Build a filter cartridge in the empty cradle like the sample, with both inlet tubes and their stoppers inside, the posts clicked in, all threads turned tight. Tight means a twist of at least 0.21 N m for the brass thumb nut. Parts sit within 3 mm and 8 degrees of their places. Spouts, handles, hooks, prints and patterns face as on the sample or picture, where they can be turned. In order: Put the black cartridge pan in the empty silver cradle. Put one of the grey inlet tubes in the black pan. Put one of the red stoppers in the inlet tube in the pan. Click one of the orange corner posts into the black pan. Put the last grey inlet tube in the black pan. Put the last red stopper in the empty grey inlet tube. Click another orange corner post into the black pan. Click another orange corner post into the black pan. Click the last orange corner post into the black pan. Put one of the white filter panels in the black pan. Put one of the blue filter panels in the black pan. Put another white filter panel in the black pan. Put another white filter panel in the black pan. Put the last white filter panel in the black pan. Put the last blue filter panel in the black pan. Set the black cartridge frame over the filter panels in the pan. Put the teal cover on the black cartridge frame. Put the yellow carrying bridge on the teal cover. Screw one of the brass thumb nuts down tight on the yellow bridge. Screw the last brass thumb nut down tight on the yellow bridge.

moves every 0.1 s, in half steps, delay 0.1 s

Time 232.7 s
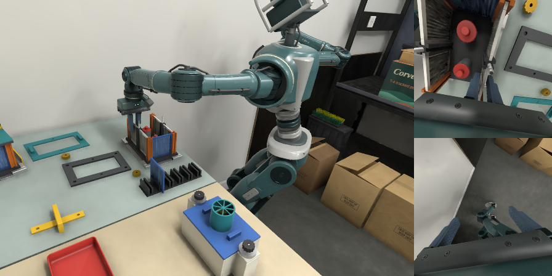C529 R617601642500600501597500477110e679566605 L446631489500600500420500440017e496562433

L501456498
L503444495498500499505
L507432488e510474492
L511426481
L520428463
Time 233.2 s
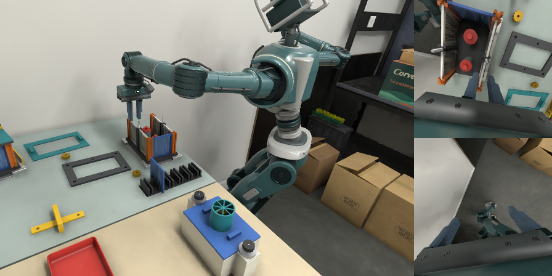C529 R617601642500600501597500477110e679566605 L448615486500600500420500440022e499557430

L529440447
L535460433
L541480422
L544498417
L543510419
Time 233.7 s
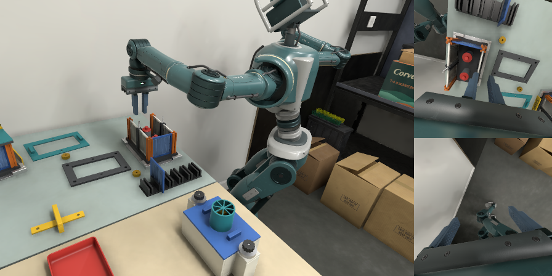C529 R617601642500600501597500477110e679566605 L457605470500600500420500440022e509559419

L543522419
L544530421
L544536421
L539538426
L537540429e568542475
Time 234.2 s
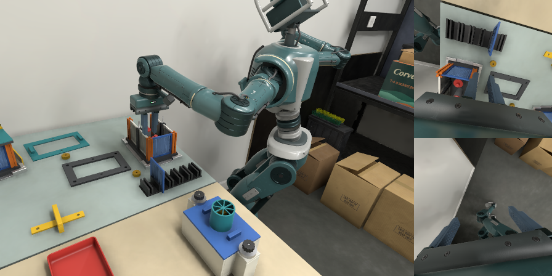C529 R617601642500600501597500477110e679566605 L470614446500600500420500440022e532571404

L536540435
L529538447500502500500
L523534458
L515526471
L507516483
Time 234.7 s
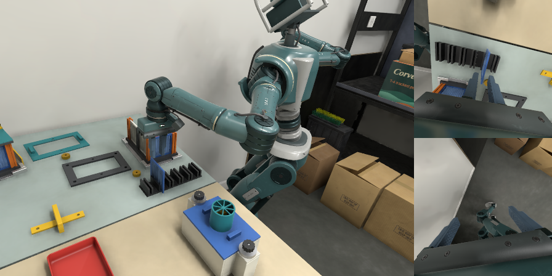C529 R617601642500600501597501477110e679566605 L477623432500600500420500441022e546579401

L504506493
hold
L500500500
hold
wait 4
L499512502
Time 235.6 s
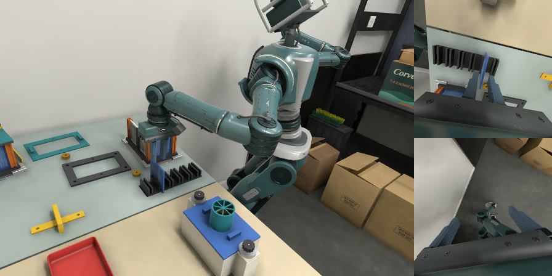C529 R617601642500600501597500477110e679566605 L478624431500600500420500440022e547579401

L497524501
L498534499500498500500
L498538499
L498534499e499508502
L499526502e499508502
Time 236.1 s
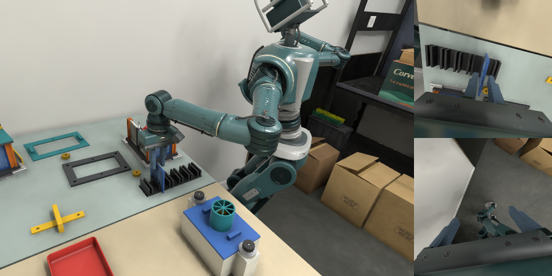C529 R617601642500600501597500477110e679566605 L477633431500600500420500440022e547579401

L500518500
L500510500
hold
hold
L500500500500500500478
hold
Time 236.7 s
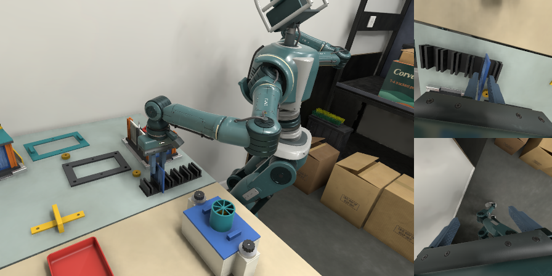C529 R617601642500600501597500477110e679566605 L477636431500600500420500440022e547579401

hold
hold
hold
hold
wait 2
L500490500
